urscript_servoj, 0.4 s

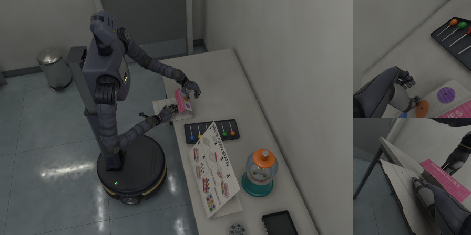R joints -6 20 -51 98 13 -20 -7, 319 54 712, 22 29 -93, 54 76 36, 30, tips 55 104 74, 27 144 97, 4 154 101, -18 144 97, -40 122 86. L joints 18 22 -39 109 4 -90 55, 486 135 836, -10 -2 -99, -97 -24 10, 31, tips 15 -24 124, 21 -69 125, 4 -70 125, -13 -70 122, -28 -72 110. Torso joints 752. Base. Camera 539 -1342 2453, -7 63 -78, 100 4 -6
servoj([-0.1129, 0.3535, -0.8904, 1.7148, 0.2305, -0.3575, -0.1232]) # right
rq_move(175) # right
set_thumb([0.055, 0.104, 0.074]) # right
set_index([0.027, 0.144, 0.097]) # right
set_middle([0.004, 0.154, 0.101]) # right
set_ring([-0.018, 0.144, 0.097]) # right
set_little([-0.040, 0.122, 0.086]) # right
servoj([0.3207, 0.3832, -0.6852, 1.8977, 0.0627, -1.5740, 0.9566]) # left
rq_move(174) # left
set_thumb([0.015, -0.024, 0.124]) # left
set_index([0.021, -0.069, 0.125]) # left
set_middle([0.004, -0.070, 0.125]) # left
set_ring([-0.013, -0.070, 0.122]) # left
set_little([-0.028, -0.072, 0.110]) # left
set_torso([0.752])
set_base([0.000, 0.000, 0.0000])

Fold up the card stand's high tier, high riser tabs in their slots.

servoj([-0.0992, 0.3346, -0.8903, 1.6930, 0.2266, -0.4495, -0.1176]) # right
rq_move(216) # right
set_index([0.027, 0.137, 0.104]) # right
set_middle([0.004, 0.136, 0.117]) # right
set_ring([-0.017, 0.136, 0.104]) # right
set_little([-0.040, 0.123, 0.085]) # right
servoj([0.3206, 0.3834, -0.6863, 1.8913, 0.0629, -1.5676, 0.9557]) # left
rq_move(160) # left
set_thumb([0.014, -0.019, 0.125]) # left
set_middle([0.004, -0.071, 0.125]) # left
set_ring([-0.013, -0.070, 0.121]) # left
set_little([-0.028, -0.072, 0.109]) # left
set_torso([0.751])
set_base([0.000, 0.000, 0.0003])
